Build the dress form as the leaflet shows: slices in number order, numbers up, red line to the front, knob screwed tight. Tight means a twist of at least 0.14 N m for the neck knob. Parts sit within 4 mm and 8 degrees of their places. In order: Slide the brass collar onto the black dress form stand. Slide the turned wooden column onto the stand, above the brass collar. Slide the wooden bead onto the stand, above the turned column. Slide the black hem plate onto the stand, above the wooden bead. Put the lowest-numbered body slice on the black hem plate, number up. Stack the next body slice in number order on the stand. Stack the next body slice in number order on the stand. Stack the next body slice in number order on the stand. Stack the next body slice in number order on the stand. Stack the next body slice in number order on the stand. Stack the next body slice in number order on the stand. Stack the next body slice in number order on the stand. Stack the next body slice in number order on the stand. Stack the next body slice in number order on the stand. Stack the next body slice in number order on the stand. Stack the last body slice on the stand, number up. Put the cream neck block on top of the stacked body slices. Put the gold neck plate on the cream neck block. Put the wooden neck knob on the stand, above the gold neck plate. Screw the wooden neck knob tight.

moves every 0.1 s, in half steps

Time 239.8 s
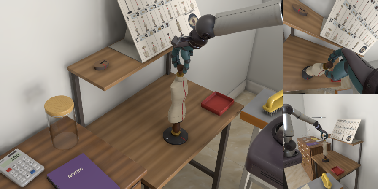C537 R533680533501600499454501589035t516522624i524572626m506572625r490541566l479539559e620592471

R502496502501430504500
R504498503500432502500
R502496502500432502500
R502496502500432502500e504502531
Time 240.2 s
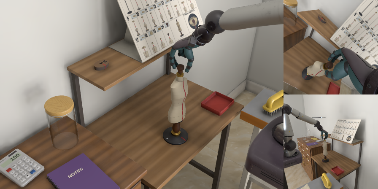C537 R533680533501600500418501558035t516522624i524572626m506572625r490541566l479539559e621592470

R500498502500430502500
R502498502500416502500
R500498500500398502500
R502498500500384502500
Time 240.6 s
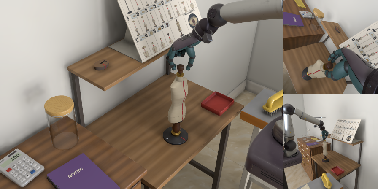C537 R533680533501600500401501512035t516522624i524572626m506572625r490541566l479539559e623593481

R502498500500376502500e515544651
R504498501500374502500
R504500501500374500500
R504500501500374500500
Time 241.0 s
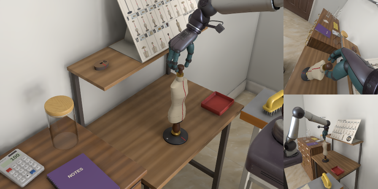C537 R533679533499600500419500441035t516522624i524572626m506572625r490541566l479539559e624602507

R504502501500374498500
R504502501500388498500
R504502501500410498500
R502500498501442496500
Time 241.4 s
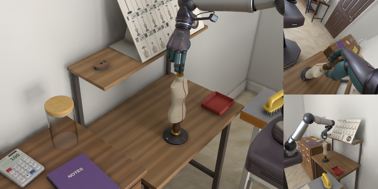C537 R533680533499600500475499403035t516522624i524572626m506572625r490541566l479539559e615614523

R502500498501470496500
hold
hold
hold
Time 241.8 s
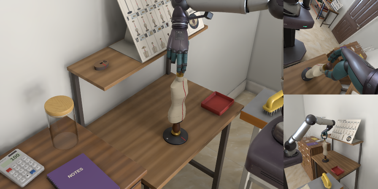C537 R533680533500600500488500401035t516522624i524572626m506572625r490541566l479539559e612616525

Rt499504500i500496500m500497500
Rt499505500i500494500m500495500
Rt500505500i500494500m500495500
Rt500505500i500494500m500495500
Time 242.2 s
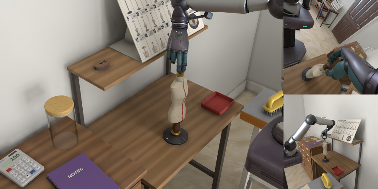C537 R533680533500600500488500401025t515526625i524566626m506567625r490541566l479539559e612616526

Rt500505500i500494500m500495500
Rt500499500i500494500m500495500
Rt500503499i500498499m500499499
Rt501513497i499494498m500495498r500500499l500500499
Rt502524493i498491497m499492496r500500497l500500497
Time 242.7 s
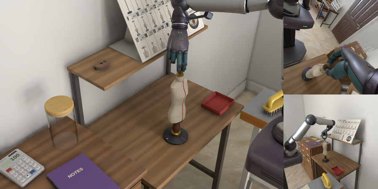C537 R533680533500600500488500401020t515528625i524562625m506564625r490541565l479539559e612616525

Rt503528490i498488496m499489495
R502500498500502500500t503526491m499488495r500500497
R500500498500520500500t503526491i498487495m500487495r500500497l501501498
R501498496500542500500l501501498
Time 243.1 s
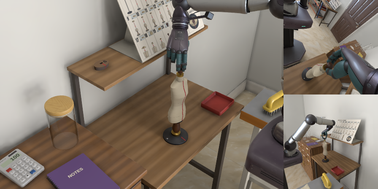C537 R533680533501600500481500402019t515529624i525561625m506564625r490540562l479540555e613616525

R501498496502576502500r500500497l501501498
R500498498502604502500i497488496l500500498
R500498498500624502500r500501497l500500498
R500500498500630502500
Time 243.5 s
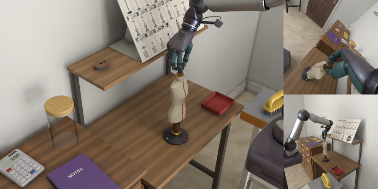C537 R533680533500600500435500424019t515529624i524561625m506564625r490541559l479540553e622606514

R500500500500632502500r500501498l500501498
R500500500500632500500
R500500502500626500500r500501498
R500500502502620500500
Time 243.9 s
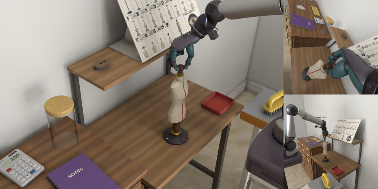C537 R533680533501600499400501503019t515529624i524561625m506564625r490542557l478541551e624595488

R502500502502606500500
R502500502502590500500
R502500502502578502500
R504500501502570500500
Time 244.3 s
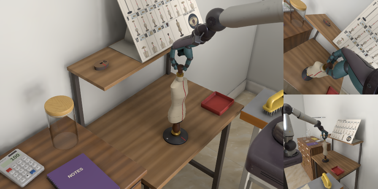C537 R532680533500600500417500556019t515529624i524561625m506564625r490542556l478541551e621592472

R504500501500568500500
R504500501500570500500
R504500503500572500500
R504500503500574500500
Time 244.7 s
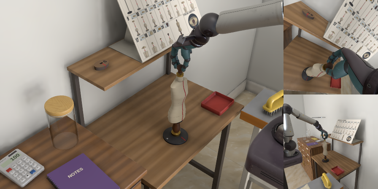C537 R532680533500600499447501585019t515529624i524561625m506564625r490542556l478541551e620592471

R504500503502584500500
R504500503502600500500
R506500503502614500500
R506500503500624500500
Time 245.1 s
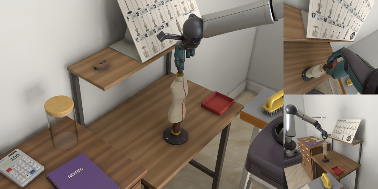C537 R532680533499600500495500600019t515529624i524561625m506564625r490542556l478541551e614593479

R506500503500630498500
R506500501498632498500
R506500501498634498500
R506500499498634498500
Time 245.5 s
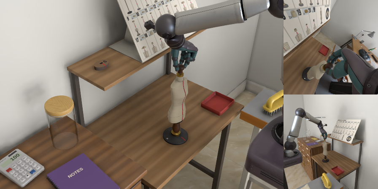C537 R532680534499600500575500566019t515529625i524561625m506564625r490542556l478541551e598599491

R506500499498622498500
R506500499498600498500
R507500497498570500500
R507500497498538500500
